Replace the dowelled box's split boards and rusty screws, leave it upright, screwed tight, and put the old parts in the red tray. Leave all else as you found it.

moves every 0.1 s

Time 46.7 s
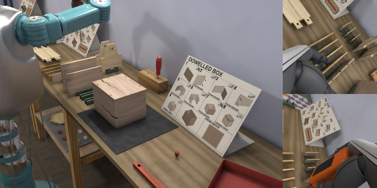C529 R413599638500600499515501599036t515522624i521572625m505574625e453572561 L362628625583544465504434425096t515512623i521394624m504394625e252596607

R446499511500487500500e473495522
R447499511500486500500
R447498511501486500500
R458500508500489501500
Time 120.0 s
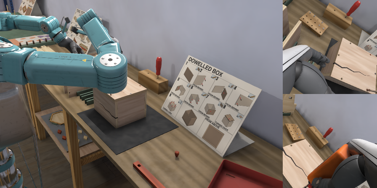C529 R468613511499600507563495577033t527522624i519572625m504568624e479585422 L433627547554544428465434434096t515512623i521394624m504394625e329593588

R501517499
R501517499
R500517499
R500517499
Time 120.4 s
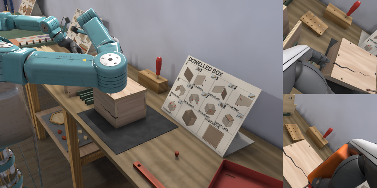C529 R468613511499600507563495577033t526522624i520572625m504568624e479585422 L433627547554544428465434434096t515512623i521394624m504394625e329593588

R501517499
R501517499
hold
hold
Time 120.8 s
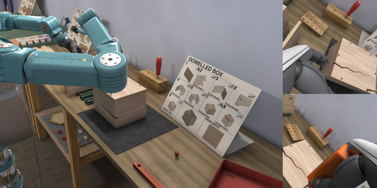C529 R468613511499600507563495577033t526522624i520572625m504568624e479585422 L433627547554544428465434434096t515512623i521394624m504394625e329593588

hold
hold
R500515499
R500509498499500500500
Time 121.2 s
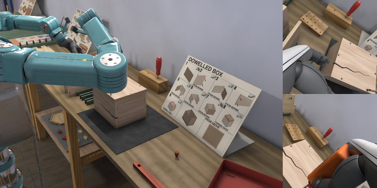C529 R468613511499600507563495577033t526522624i520572625m504568624e479585422 L433627547554544428465434434096t515512623i521394624m504394625e329593588

R500502498500500500500
R500499499
R500496499
R500493500
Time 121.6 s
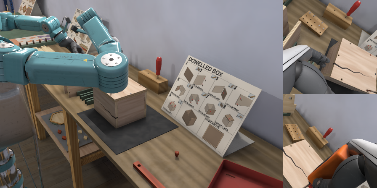C529 R468612510498600507563496577034t524522624i520572625m504569624e479585421 L433627547554544428465434434096t515512623i521394624m504394625e329593588

R500490500
R500488500
R500486500
R500485500
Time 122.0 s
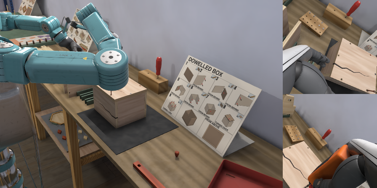C529 R468607510498600507563495577034t523522624i520572625m504570624e479583422 L433627547554544428465434434096t515512623i521394624m504394625e329593588

R499486500
R499491500
Rt499536487m501490497
hold
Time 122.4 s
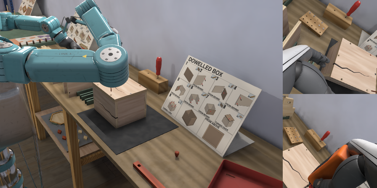C529 R468604510499600507563495577034t523521624i520572625m504570624e480581423 L433627547554544428465434434096t515512623i521394624m504394625e329593588

hold
R521492499502503501500
R543485498504506502500
R554485496505507503500
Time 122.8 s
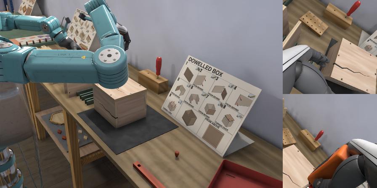C529 R479600510497599511567494574034t524521624i520572625m504570624e479581420 L433627547554544428465434434096t515512623i521394624m504394625e329593588

R554491495505507503500
R553498493504507502500e498500485
R552505489504507501500t500536486m500490496
R550510484503507500500
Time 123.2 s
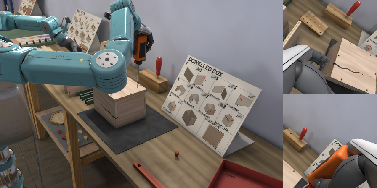C529 R499600507495599516574493567034t524521624i520572625m504570624e479581415 L433627547554543428465434434096t515512623i521394624m504394625e329593588

R548513479502507498500
R546513476502508497500
R545514475501508498500
R545514475501507498500
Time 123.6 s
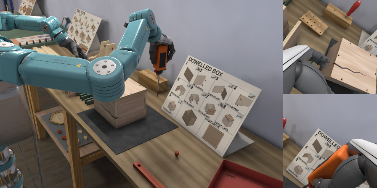C529 R521606496499598519581489558034t524521624i520572625m504569624e477584408 L433627547554544428465434434096t515512623i521394624m504394625e329593588

R544513473500507497500
R540513468499507496500
R536513464499507496500
R534513461498507496500t501536487
